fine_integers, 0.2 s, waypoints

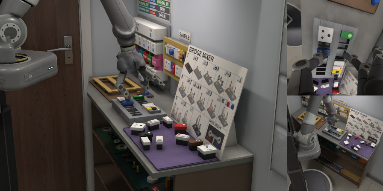R 387 364 84, 10 13 -99, 64 75 16, 48, tips 0 -37 175, 30 115 165, 0 35 178, -30 115 165. Base. Camera 1068 -1284 633, -35 89 -30, 93 36 0
38742,36417,8418,10694,28859,2393,4837,0,-3700,17539,3034,11481,16475,0,3466,17768,-3034,11540,16453,0,0,0

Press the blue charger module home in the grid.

38842,36462,6911,10664,28793,2476,4943,0,-3689,17537,3034,12296,15834,0,3566,17768,-3034,12359,15774,15,0,4
